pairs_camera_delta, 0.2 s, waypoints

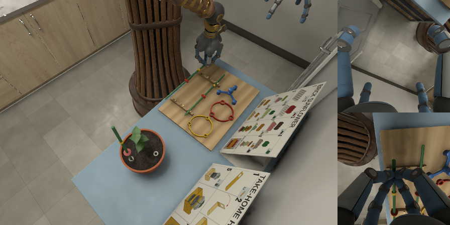R 201 -271 1021, 6 46 88, -1 89 -46, 4, tips 0 -11 177, 12 1 177, 1 12 177, -11 -1 177. L 581 -523 960, 0 51 86, -83 47 -28, 195, tips 0 110 179, 110 0 179, 0 -110 179, -110 0 179. Base. Camera 859, 0 -51 -86

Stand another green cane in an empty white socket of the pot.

R: position x=-38 y=+7 z=-84 rotation rx=+8.3 ry=+14.5 rz=+5.4 grip=-4 thumb thumb_x=+0 thumb_y=+16 thumb_z=-10 index index_x=-25 index_y=-4 index_z=-17 middle middle_x=-3 middle_y=-25 middle_z=-17 ring ring_x=+25 ring_y=+1 ring_z=-18 | L: position x=+0 y=+1 z=+0 rotation rx=+0.0 ry=+0.1 rz=+0.0 | base forward=+0 left=+0 turn_left=+0.0
